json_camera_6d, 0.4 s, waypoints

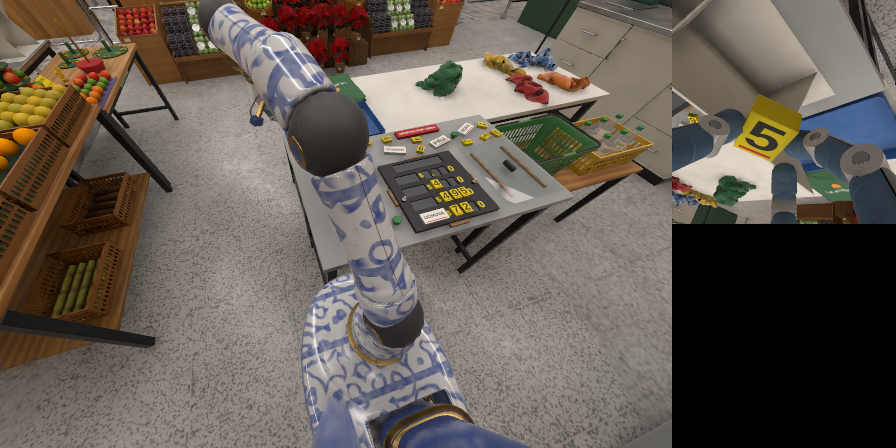R -119 -287 617, 30 23 92, -66 -64 38, 28, tips 0 -37 146, 6 5 146, -19 11 147. Base. Camera 670, 0 -55 -84
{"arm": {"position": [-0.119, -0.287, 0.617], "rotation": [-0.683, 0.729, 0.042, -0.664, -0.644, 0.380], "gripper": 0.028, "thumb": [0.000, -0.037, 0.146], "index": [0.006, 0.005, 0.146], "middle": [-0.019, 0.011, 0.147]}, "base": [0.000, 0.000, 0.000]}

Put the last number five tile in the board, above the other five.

{"arm": {"position": [-0.118, -0.287, 0.617], "rotation": [-0.683, 0.729, 0.042, -0.664, -0.644, 0.380], "gripper": 0.014, "thumb": [0.000, -0.030, 0.145], "index": [0.003, -0.002, 0.144], "middle": [-0.019, 0.011, 0.147]}, "base": [0.001, -0.028, 0.000]}
